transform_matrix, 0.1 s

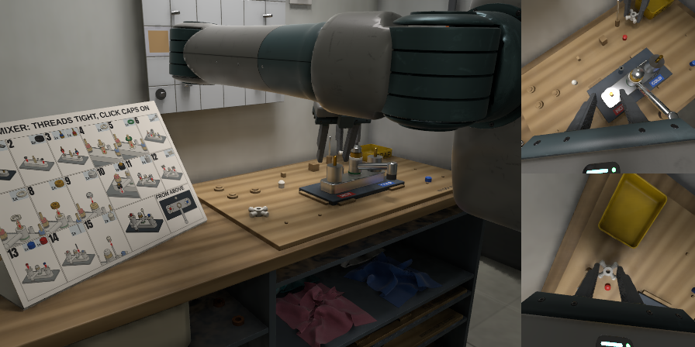R 784 -311 57, 1 -1 -100, -91 -41 -1, 41. L 582 -74 119, 42 -20 -89, -44 -90 0, 55. Base. Camera -225 639 398, 81 -50 -29, -53 -85 0
right matrix: 0.408 -0.913 0.009 0.784 -0.913 -0.408 -0.006 -0.311 0.009 -0.006 -1.000 0.057; gripper: 0.041
left matrix: 0.796 -0.440 0.415 0.582 -0.390 -0.898 -0.203 -0.074 0.462 0.000 -0.887 0.119; gripper: 0.055
base: 0.000 0.000 0.000

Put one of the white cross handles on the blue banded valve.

right matrix: 0.516 -0.857 0.001 0.728 -0.857 -0.516 0.001 -0.290 0.000 -0.001 -1.000 0.087; gripper: 0.031
left matrix: 0.879 -0.310 0.362 0.561 -0.286 -0.951 -0.120 -0.038 0.381 0.002 -0.925 0.128
